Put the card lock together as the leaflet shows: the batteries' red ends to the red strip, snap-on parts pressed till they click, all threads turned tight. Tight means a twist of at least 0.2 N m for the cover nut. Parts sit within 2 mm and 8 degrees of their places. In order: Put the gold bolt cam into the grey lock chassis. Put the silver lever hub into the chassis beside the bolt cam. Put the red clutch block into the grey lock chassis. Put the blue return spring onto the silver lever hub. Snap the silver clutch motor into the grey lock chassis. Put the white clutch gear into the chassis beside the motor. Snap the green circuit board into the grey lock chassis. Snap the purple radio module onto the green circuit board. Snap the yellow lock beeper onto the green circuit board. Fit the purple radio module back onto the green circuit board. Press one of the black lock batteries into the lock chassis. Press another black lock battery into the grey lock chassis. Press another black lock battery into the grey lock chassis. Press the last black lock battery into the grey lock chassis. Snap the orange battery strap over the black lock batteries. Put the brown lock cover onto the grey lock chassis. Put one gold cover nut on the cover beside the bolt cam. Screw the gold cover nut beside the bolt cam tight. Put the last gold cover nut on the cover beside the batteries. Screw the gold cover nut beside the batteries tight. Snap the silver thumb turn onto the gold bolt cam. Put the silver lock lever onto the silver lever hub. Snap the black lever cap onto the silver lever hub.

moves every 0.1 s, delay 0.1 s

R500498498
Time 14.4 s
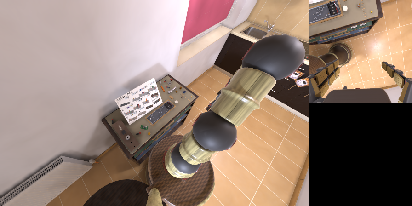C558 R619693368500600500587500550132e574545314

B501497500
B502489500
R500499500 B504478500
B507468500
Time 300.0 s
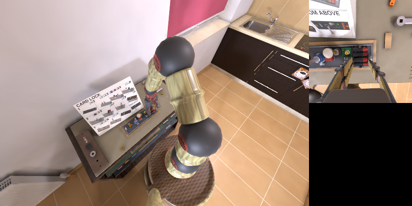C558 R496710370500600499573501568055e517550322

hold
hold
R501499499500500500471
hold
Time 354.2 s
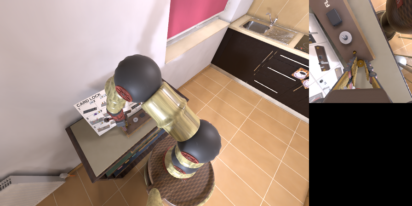C558 R448707331500600500519500402022e495548301

R501498499500545500500
R501498499500524500500
hold
hold
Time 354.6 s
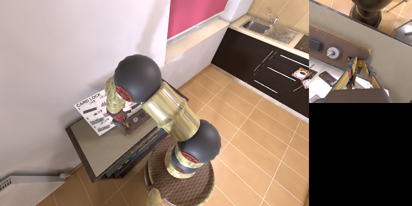C558 R448707331500600500460500408022e495548301

R501498499500500500510
R501498499500500500507
hold
hold
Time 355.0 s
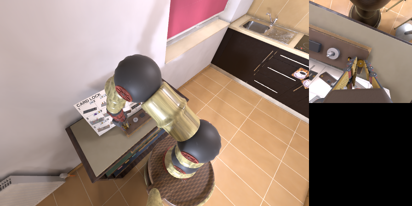C558 R448707331500600500459500409024e495548301

R501498500
hold
R501498500500496500500
R501498500500478500500
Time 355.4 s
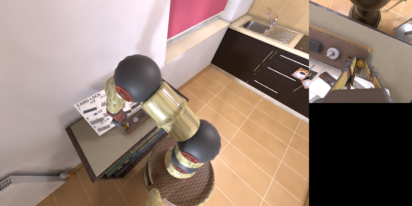C558 R448707331500600500460500408030e495548301

R501498500500458500500
R501499500500447501500
R502499499499444501500
R502498499500444500500
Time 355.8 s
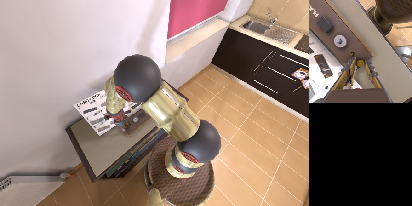C558 R448707331500600500516500401030e495548301

R501498500500444500500
R501498500500444501500
R501499500500444501500
R502498500500444501500
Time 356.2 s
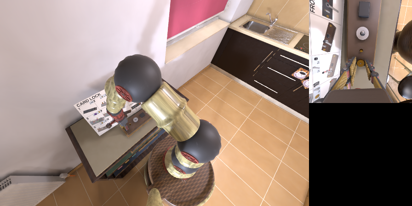C558 R448706331500600499581500442030e495548301

R501498500500444500500
R501498500500444500500
R501499499500444500500
R502499499500444501500
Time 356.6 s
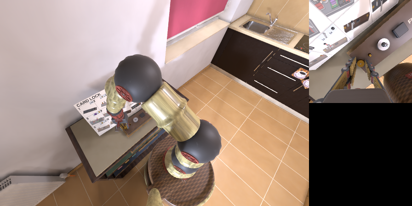C558 R448706331500600500600500506030e495548301

R502498500500444501500
R501498500500444501500
R501498500500444500500
R501499499500444500500
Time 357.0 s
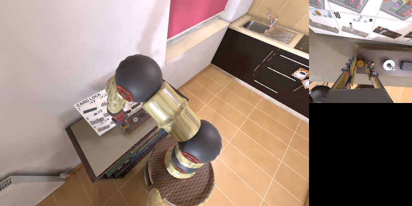C558 R448706331499600499558501581030e495548301

R501498500500444501500
R502498499500444501500
R502498500500444501500
R502499499500444500500
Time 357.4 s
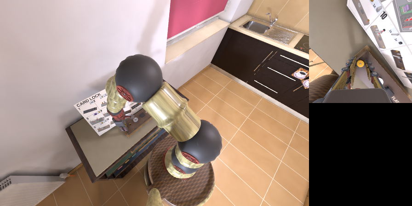C558 R448706331500600499484501599030e495548301

R501499500500444501500
R501499499500444501500
R501498500501444501500
R502498499501444500500
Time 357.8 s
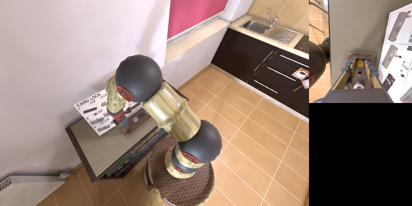C558 R448707331500600498419501559030e495549301

R502498499500444500500
R501499499500444500500
R501499500500444501500
R501499500500444501500
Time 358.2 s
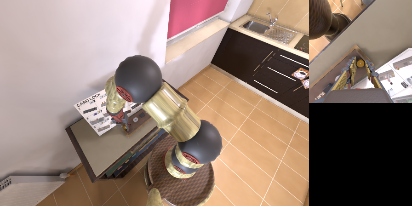C558 R448706331501600499401500484030e495549301

R502498500500448501500
R501498500500466500500
R501498499500486500500
hold
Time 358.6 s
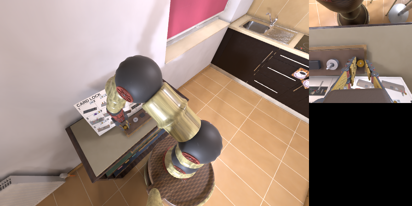C558 R448706331501600499427500432030e495549301

hold
R502499500
hold
hold
hold
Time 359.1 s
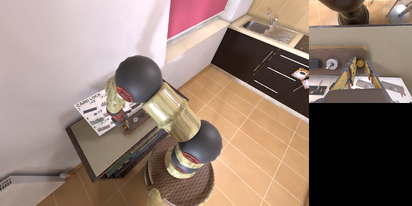C558 R448707331500600499427500431030e495549301

R502499500
hold
hold
hold
R501498499500500500486
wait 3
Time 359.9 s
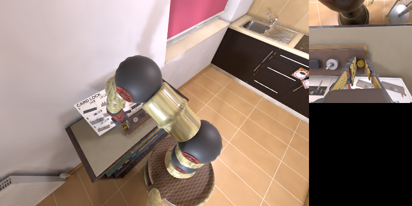C558 R448707331501600499427500431030e495549301

hold
hold
hold
R502498500500500500492
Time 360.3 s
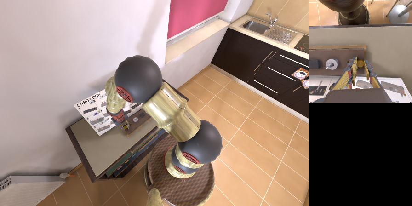C558 R448707331501600499427500431023e495549301

R502498500500512500500
R502498500500532500500
R502498500500549500500
R502498500500555500500
